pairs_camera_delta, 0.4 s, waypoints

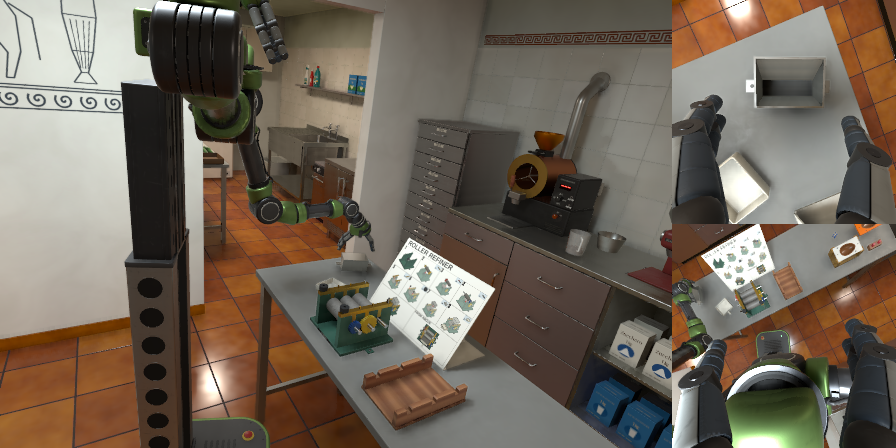R -119 -341 811, 33 86 39, 13 36 -92, 126, tips 0 -75 146, 12 74 147, -12 74 147. L 88 102 1773, -12 72 68, 99 10 7, 126, tips 0 75 145, 12 -74 146, -12 -74 147. Base. Camera 1666, 10 -93 -34

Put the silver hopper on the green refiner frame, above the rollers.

R: position x=-1 y=+0 z=-1 | L: position x=+10 y=+0 z=+33 rotation rx=+2.9 ry=-4.0 rz=-1.6 thumb thumb_x=+0 thumb_y=+0 thumb_z=+0 index index_x=+0 index_y=+0 index_z=+0 middle middle_x=+0 middle_y=+0 middle_z=+0 | base forward=+0 left=+0 turn_left=+0.0
